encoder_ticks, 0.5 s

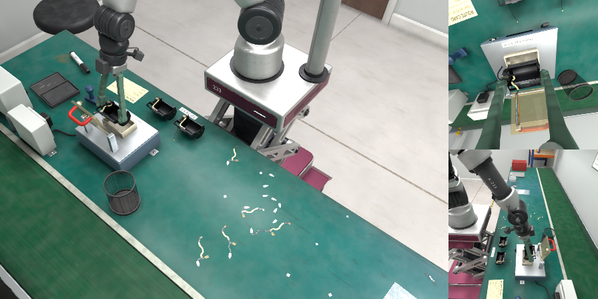R joints 60 30 36 128 -37 15 4, 447 -204 137, 27 -1 -96, 0 100 -1, 76. Torso joints 174. Camera 884 546 982, -49 -38 -78, -64 77 2
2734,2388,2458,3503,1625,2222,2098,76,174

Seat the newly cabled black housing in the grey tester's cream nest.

2721,2395,2444,3502,1620,2220,2104,70,174
